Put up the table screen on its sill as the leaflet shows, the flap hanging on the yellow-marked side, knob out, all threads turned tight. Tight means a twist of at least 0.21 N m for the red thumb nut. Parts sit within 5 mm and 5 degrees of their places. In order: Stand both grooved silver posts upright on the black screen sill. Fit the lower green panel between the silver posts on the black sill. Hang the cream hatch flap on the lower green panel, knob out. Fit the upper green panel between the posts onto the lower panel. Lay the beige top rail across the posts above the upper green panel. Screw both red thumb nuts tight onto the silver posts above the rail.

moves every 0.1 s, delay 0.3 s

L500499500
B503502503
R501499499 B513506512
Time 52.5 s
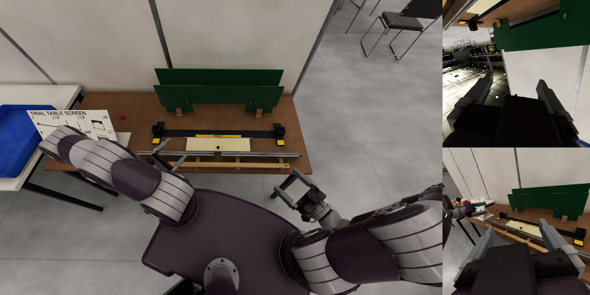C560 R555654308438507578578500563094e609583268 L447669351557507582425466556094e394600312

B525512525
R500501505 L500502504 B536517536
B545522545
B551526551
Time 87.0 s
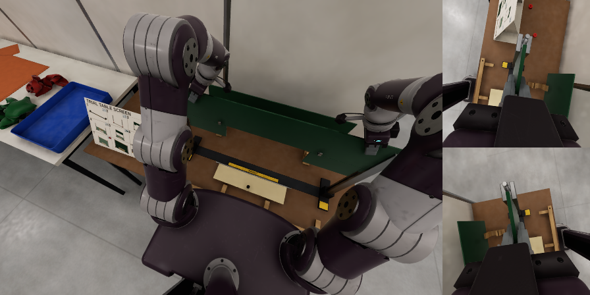C560 R622633322543589483463501407010e570540282 L467632383457589517536499593011e475540319

R498551499 L500551498
R498551499 L501551498
R498551498 L501551498
R497551498 L501551498
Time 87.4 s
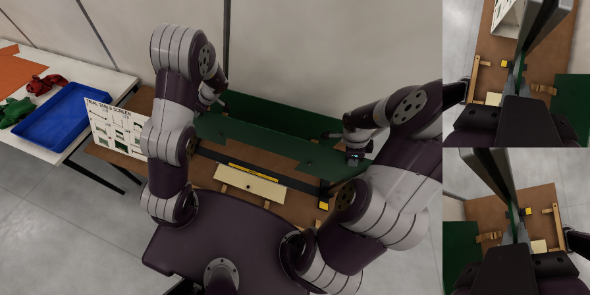C560 R622656322543589483463500407010e575550293 L467655383457588517536499593011e479550330

R497549499 L500549498
R497541499 L501542498
R497532499 L501532497
R498522499 L501521497
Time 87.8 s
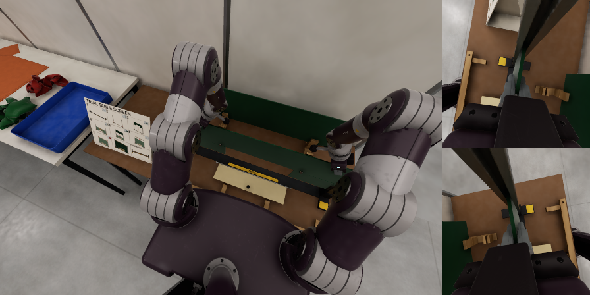C560 R621679322543589483463500407010e581564303 L467677383457588517536499593011e483565342

R498513499 L501513498
R497507498 L501507498
R498504499 L501504498
hold
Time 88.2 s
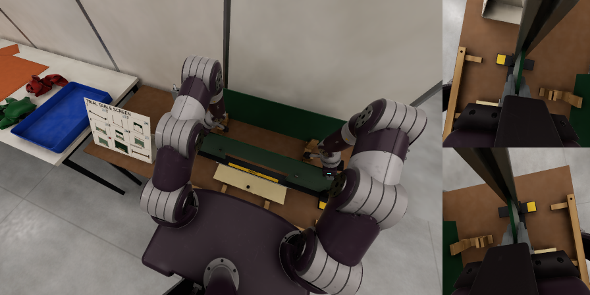C560 R621690321543589483463500407010e583573307 L467689383457588517536499593011e485573346

R498501500
hold
hold
R498501500500500501540 L501501499500500499530
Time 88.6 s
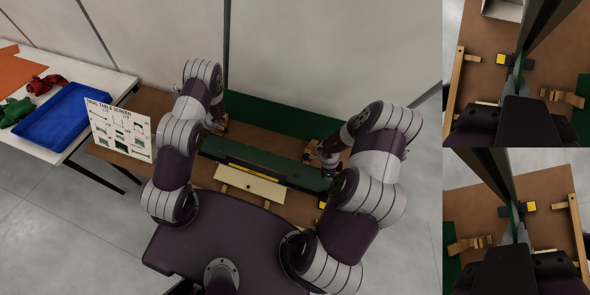C560 R621691322543589483463500407010e584574308 L467690383457589518536499593011e485574347

R498501500500500501540
R498501499500500501540
R500500499500500500512
hold
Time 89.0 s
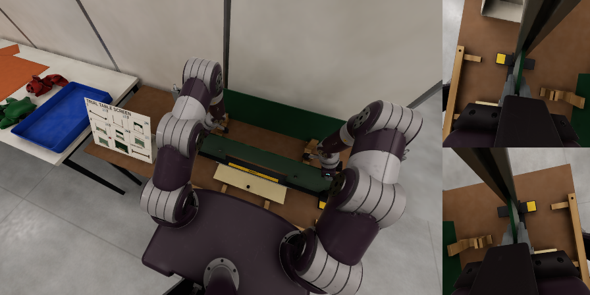C560 R621691322542589483463500407039e583574309 L467690383457589517536499593040e485574347

hold
R499495499 L500496498
R498489500 L501490498
R496479500 L502479498
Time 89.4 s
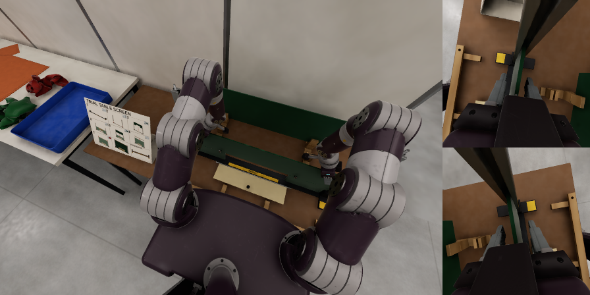C560 R621691322542589483464500407051e584575308 L467690383458589517536499593041e485574347

R494467500 L504467497
R493460498 L507462491501500499500
R492461495 L509465482504500496500
R492467491 L512473472508501493500
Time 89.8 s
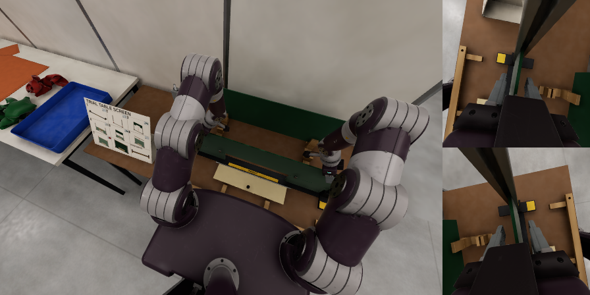C560 R619683322542589483464500407051e581567305 L468682382458589518536499593041e484567343

R492474487 L516484462511502491500
R493481486 L521496457510506491500
R494488489e497493495 L526507458508513493500e507500465
R497493493 L532516462505520496500
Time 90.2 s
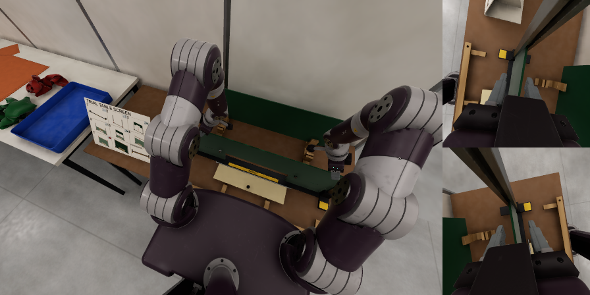C560 R616669319542589484464500407051e576556298 L474670372466590529537485592041e484554330

L537524467503526499500
L540528469502530501500
L540529469502531502500
R499499499 L540528469502531502500
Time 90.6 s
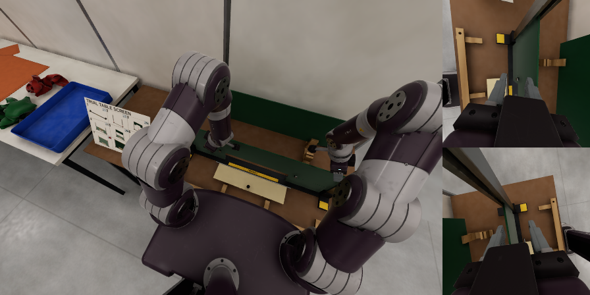C560 R615665317542589483464500407051e575552296 L488676357482588544559474576041e490557318

L541527468502531501500
L540528468501532502500
L539530469500532503500
L537532470498531505500
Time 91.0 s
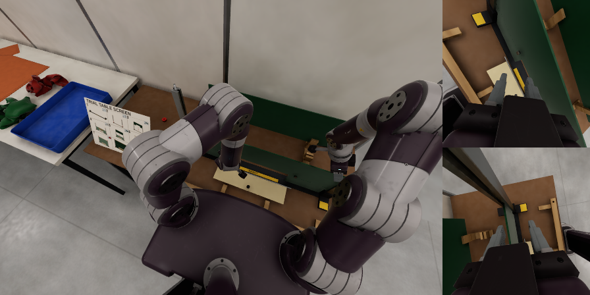C560 R615665317542589483464500407051e575552296 L503686346497586551585475546041e498566312

L534534471495530508500
L531536472493529511500
L528535473492528512500
L522530477493523511500
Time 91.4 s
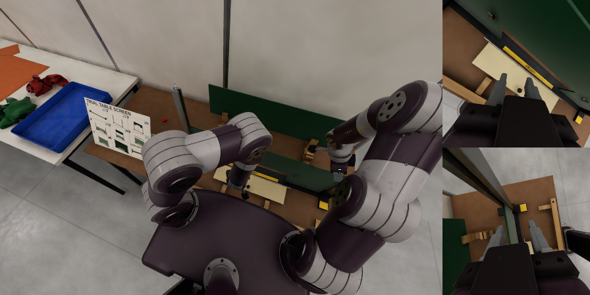C560 R615665317542589483464500407051e575552296 L521702332514587547599484499041e513582303

L515521484494517508500
L508512491496510504500
hold
L501500498
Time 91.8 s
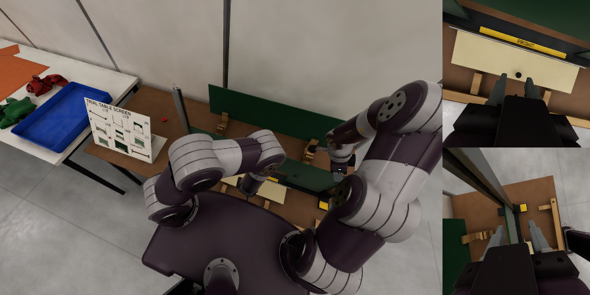C560 R615665317542589483464500407051e574552296 L531715323513593534595499468041e521591301

hold
hold
hold
L499500500
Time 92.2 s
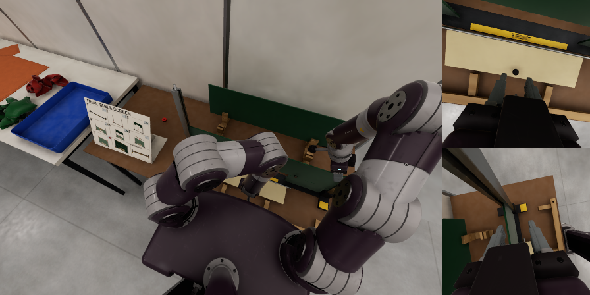C560 R615665317542589483464500407051e575552296 L532716322513594532593499465041e522592301

R498499500 L498500501
hold
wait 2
L500506501
L500513503
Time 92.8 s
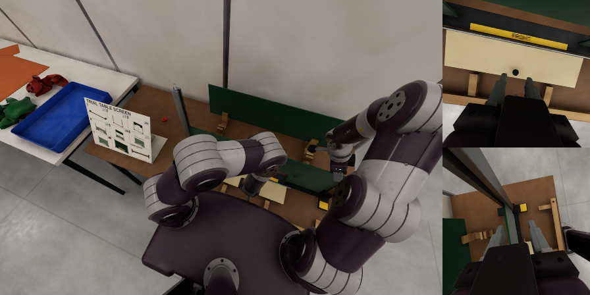C560 R614665317542589483464500407051e575552296 L532716322513594532593499465041e522592301

L501522506
L502527507
L502524506
L501517504
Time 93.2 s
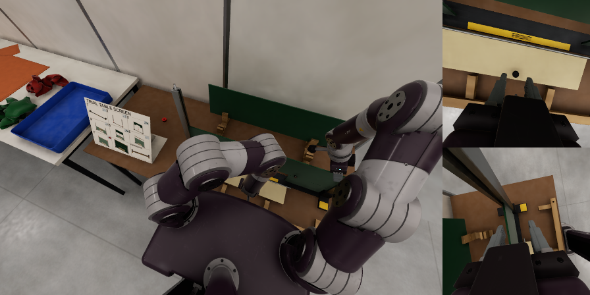C560 R614665317542589483464500407051e575552296 L533720323513594532594499465041e522595302

L500510502
L499505501
L499502500
hold
